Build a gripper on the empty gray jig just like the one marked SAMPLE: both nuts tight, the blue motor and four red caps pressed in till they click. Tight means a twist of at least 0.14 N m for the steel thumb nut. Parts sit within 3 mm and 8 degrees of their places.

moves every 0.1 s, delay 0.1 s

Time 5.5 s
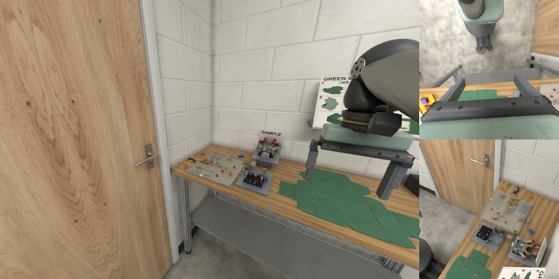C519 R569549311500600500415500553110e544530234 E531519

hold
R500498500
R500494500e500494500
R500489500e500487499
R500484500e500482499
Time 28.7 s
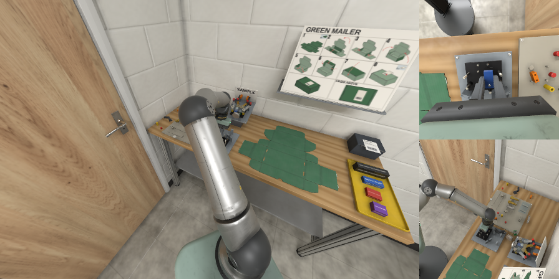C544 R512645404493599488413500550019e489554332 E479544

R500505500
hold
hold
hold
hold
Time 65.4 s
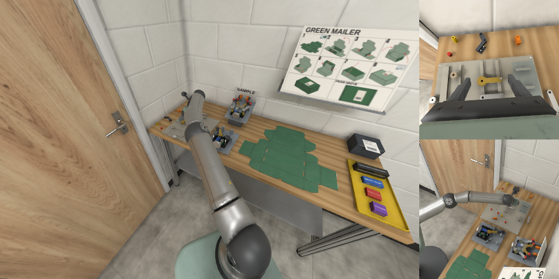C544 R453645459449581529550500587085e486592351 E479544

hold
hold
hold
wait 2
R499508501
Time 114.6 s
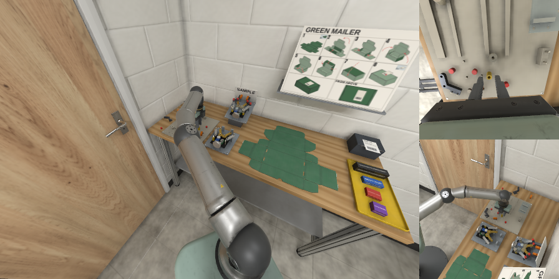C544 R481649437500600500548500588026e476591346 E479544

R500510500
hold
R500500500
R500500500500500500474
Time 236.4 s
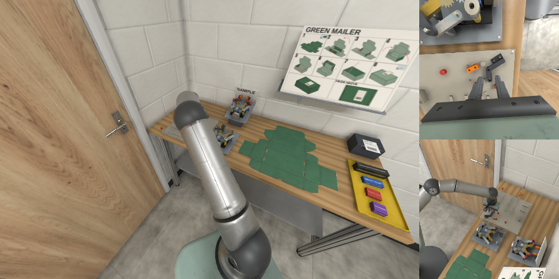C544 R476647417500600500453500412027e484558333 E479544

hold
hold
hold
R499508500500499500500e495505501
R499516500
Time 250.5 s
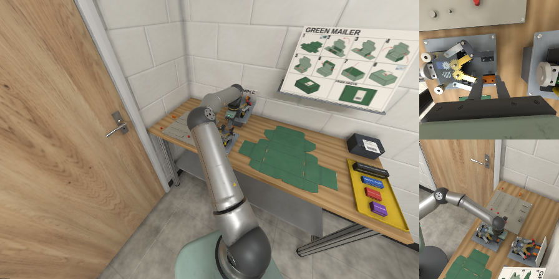C544 R533640424500600501548499588028e491570344 E479544

R500503500
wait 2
R500501500
R500499500
R500498500
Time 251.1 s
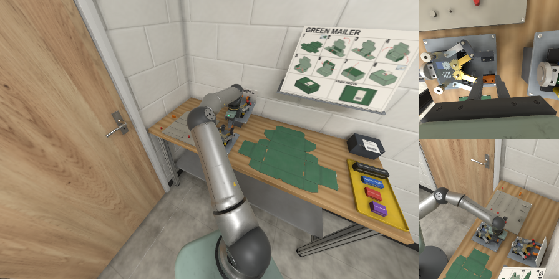C544 R533640424500600501548499588028e491570345 E479544

R500499500
R500502500
R500504500
R500503500
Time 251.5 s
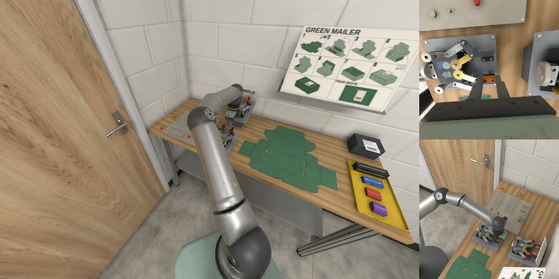C544 R533640424500600501548499588028e491570345 E479544

hold
hold
R499500500
R499498500
hold
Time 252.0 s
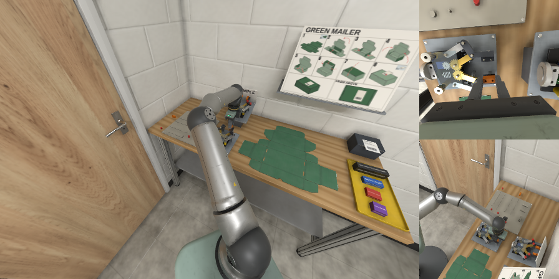C544 R533640424500600501548499588028e491570344 E479544

R499499501
R499502501
R499504500
hold
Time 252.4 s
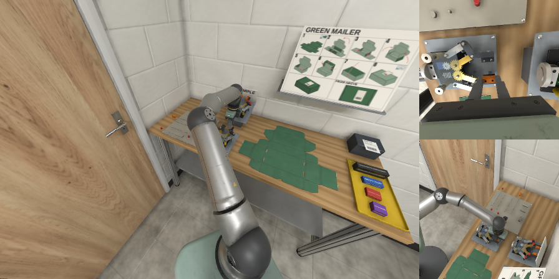C544 R533640425500600501548499588028e491570345 E479544

hold
hold
R500500500
R500498500
Re499503501
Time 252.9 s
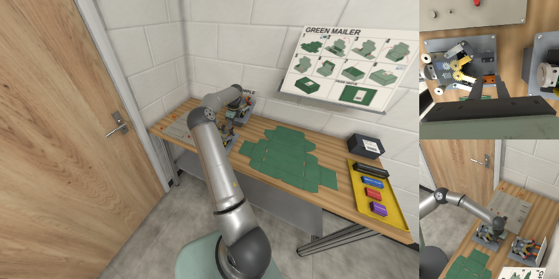C544 R533640425500600501548499588028e491570344 E479544

R501499499
R501502499
R502503500
R501503500
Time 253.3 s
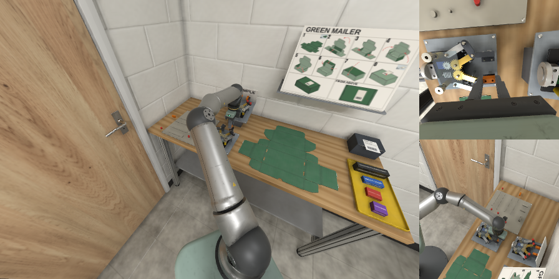C544 R533640424500600501548499588028e491570345 E479544

hold
hold
R501500500
R500498500
hold
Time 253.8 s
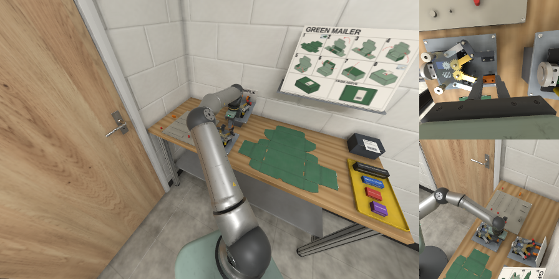C544 R533639424500600501548499588028e491570344 E479544

R498499500
R499502500
R499503500
R500503500
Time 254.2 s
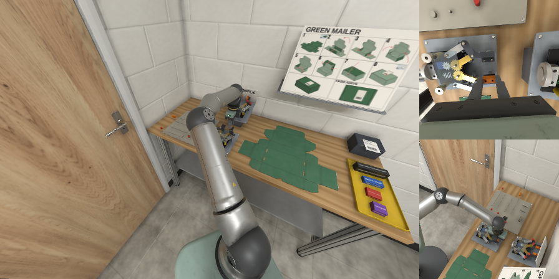C544 R533640424500600501548499588028e490570344 E479544

hold
hold
R500500500
R500498500
hold
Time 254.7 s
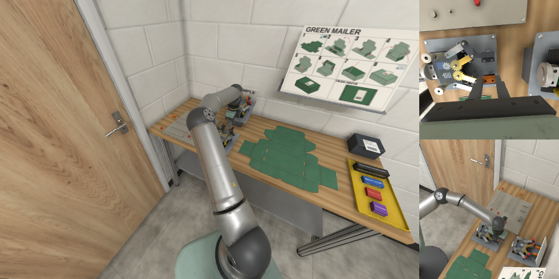C544 R533639424500600501548499588028e491570344 E479544

R502499501
R502501501
R501504500
R500503500500500500500
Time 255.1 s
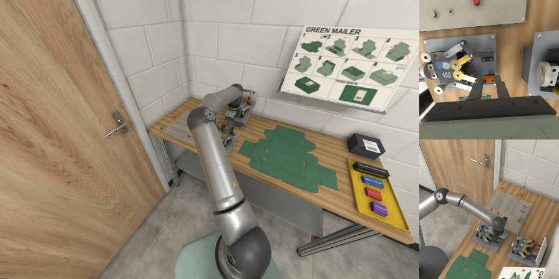C544 R533640425500600501548499587028e491570345 E479544

hold
hold
hold
R500503500
R500505500
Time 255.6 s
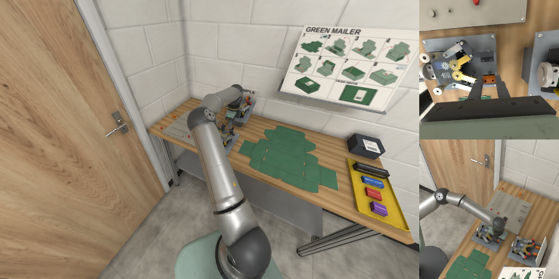C544 R533641425500600501548499587029e491571345 E479544

hold
R500501500
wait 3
R500500499500501500500
hold
hold
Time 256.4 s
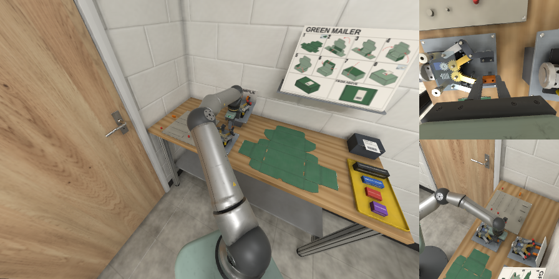C544 R533641424500600501549499587029e491571345 E479544

hold
R500500500500500500510
R500500500500500500503
hold
hold
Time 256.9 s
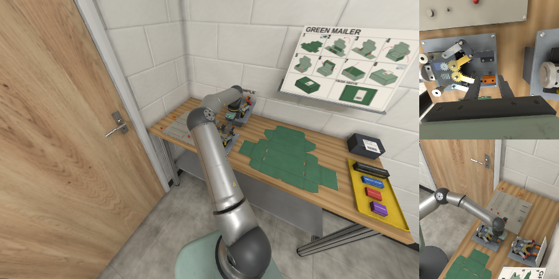C544 R533641424500600501549499587032e491571345 E479544

hold
hold
R500493500
R496486502501500501500
R482485509504501504500
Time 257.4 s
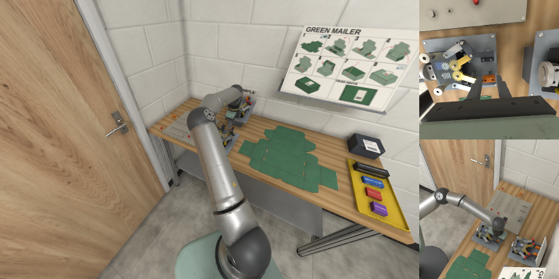C544 R533638425499600501549499587032e491570344 E479544

R465489517507502508500
R454497522508503510500
R450503524509503511500e491502498
R449506525510503512500e490504499
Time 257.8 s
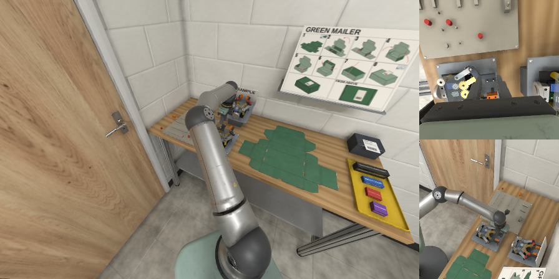C544 R515637434486598513553496585032e489569343 E479544

R449506525510503513500e492504499
R449507525510503513500e493505500
R448507525509503513500e493507501
R448506525509503513500
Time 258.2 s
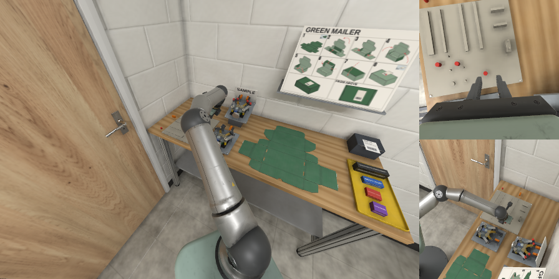C544 R492640445469591528558495582032e485572343 E479544

R449506525510503513500
R449506525510502513500
R449505524509502513500
R450505525509503513500
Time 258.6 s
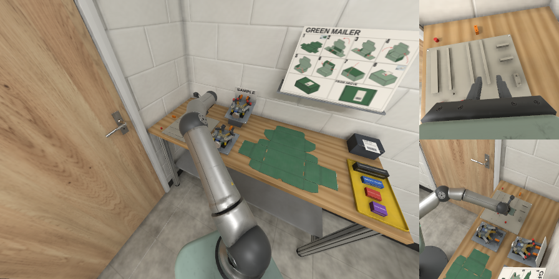C544 R470642456454579541562495579032e484576345 E479544

R449505525509503513500e495522507
R449505525509502514500e496526508
R450505524509502514500
R453505523508502513500
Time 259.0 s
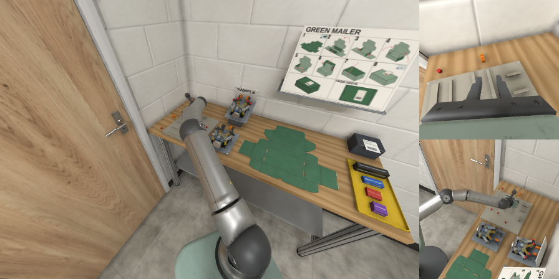C544 R448643467442562552565498576032e482587348 E479544

R457506521507502512500
R471507516506501508500
R484507510504501504500
R494506505
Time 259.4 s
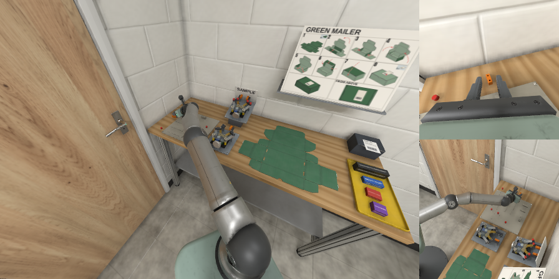C544 R434646474436551558567500574032e484599352 E479544

hold
R500501500
R500501500
hold
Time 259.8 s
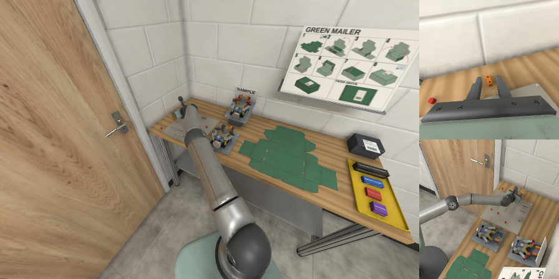C544 R434647475436550558567500574032e484600353 E479544

hold
hold
R499504501
R498508502
R496514504
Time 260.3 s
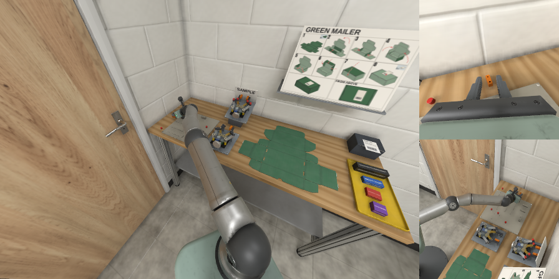C544 R433649475436550558567499574032e485602353 E479544

R495517505
R496515504
R497509502
R498504501
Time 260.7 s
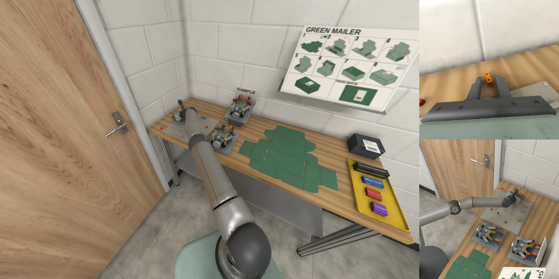C544 R431655477436550558567499574032e487610355 E479544

hold
hold
R500500500500500500468
hold
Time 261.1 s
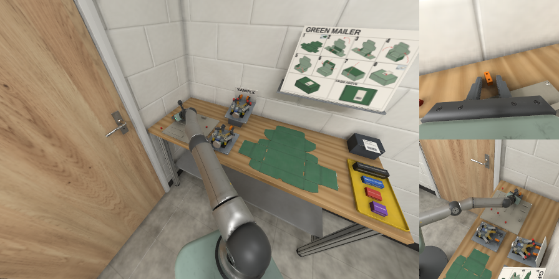C544 R431655477436550558567500574027e488611355 E479544

hold
R500500500
hold
hold
R500493500
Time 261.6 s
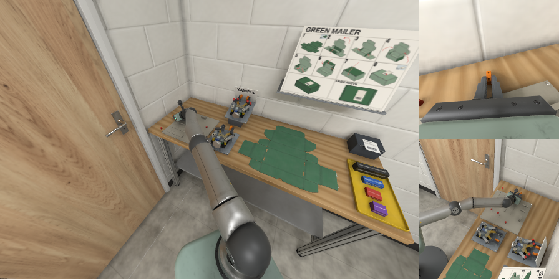C544 R431655477436550558567500574010e488611355 E479544

R503486498
R515481490499496497500
R527481480497492494500e493457491
R537486473496489493500e497458490
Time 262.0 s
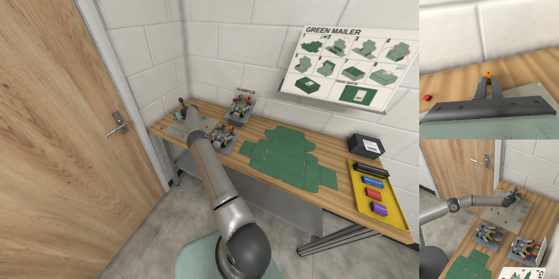C544 R437648472435553554563498578010e485599353 E479544

R542494470497487492500
R544498468497485492500
R545499467496485493500
R545500467496485493500
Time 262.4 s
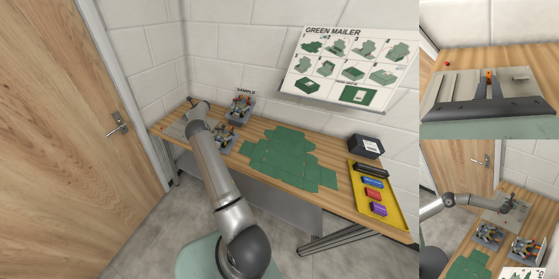C544 R456646459432563538545496589010e488584350 E479544

R545500468496484494500e514487500
R545500468496484495500
R545501468496484496500
R543505470497485497500
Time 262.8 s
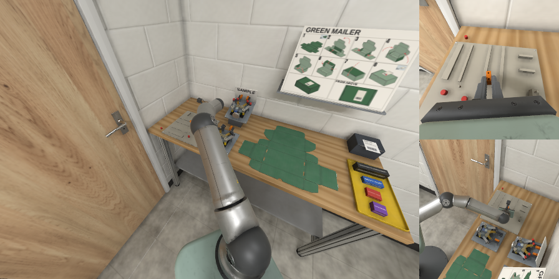C544 R475646444430569518523498597010e495578350 E479544

R538511474497487498500
R524515483498491499500
R511515492e502509505
R503510497
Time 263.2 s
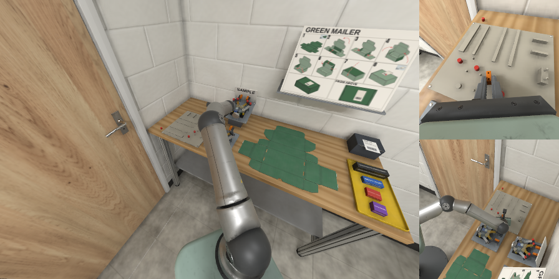C544 R486651436429570508510500599010e499579352 E479544

hold
R500500500500499500500
hold
hold
